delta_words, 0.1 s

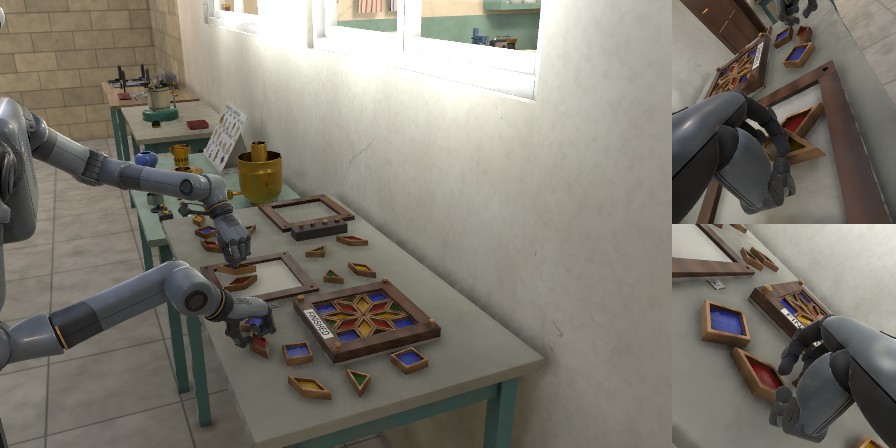R -179 694 1104, 16 98 13, 78 -20 60, 4, tips 17 32 108, 25 60 109, 6 44 75, -13 40 67. L -279 686 1449, 5 100 -6, -66 8 75, 0, tips 17 -38 107, 25 -54 109, 6 -45 64, -14 -43 56. Base. Camera 1547, -1 37 93, 100 2 0

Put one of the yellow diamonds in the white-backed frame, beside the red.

R right 0 open 1t500500500i500500500m500500500r500500500 L left 1 down 8 near 1 cw 1 open 1t502495497i500506497m500500500r500500500 B500500500
